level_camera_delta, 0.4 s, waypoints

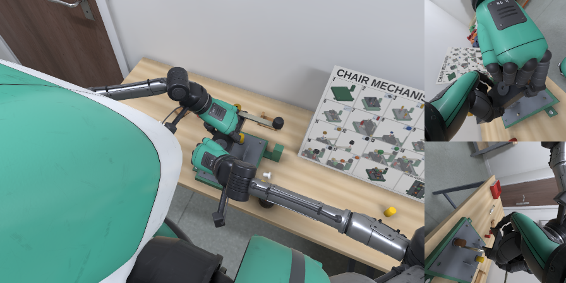R -1 695 392, 25 79 56, -91 -1 41, 33, tips 15 14 124, 15 80 125, 6 45 63, -10 43 56, -22 42 51. L 26 689 460, 9 97 22, -91 -1 40, 32, tips 14 -17 124, 14 -82 125, 6 -45 63, -10 -43 56, -22 -41 51. Base. Camera 1664, -1 84 54, 100 1 0

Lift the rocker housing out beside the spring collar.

R424518532500500500485t504542487i506457485m500500500r500500500l500500500 L423514532499500499485t504459485i506544486m500500500r500501500l500500500 B500500500
